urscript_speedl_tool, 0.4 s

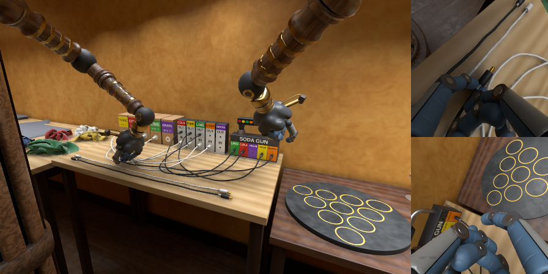R 300 225 753, 57 71 42, -57 71 -42, 0, tips 0 25 142, 17 0 179, 0 -24 99, -18 0 179. L -411 400 938, -54 81 22, -76 -58 30, 0, tips 0 -21 146, 16 0 177, 0 24 106, -6 0 172. Base. Camera 429, 0 29 96, 100 -1 0

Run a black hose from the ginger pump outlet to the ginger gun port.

speedl(in_tool([-0.001, 0.000, -0.001, 0.00, 0.00, 0.00]), a=5) # right
rq_move(255) # right
set_thumb([0.000, 0.000, 0.000]) # right
set_index([0.000, 0.000, 0.000]) # right
set_middle([0.000, 0.000, 0.000]) # right
set_ring([0.000, 0.000, 0.000]) # right
speedl(in_tool([0.003, -0.015, 0.020, 0.00, 0.00, 0.00]), a=5) # left
rq_move(255) # left
set_thumb([0.000, 0.000, 0.000]) # left
set_index([0.000, 0.000, 0.000]) # left
set_middle([0.000, 0.000, 0.000]) # left
set_ring([0.000, 0.000, 0.000]) # left
set_base([0.000, 0.000, 0.000])
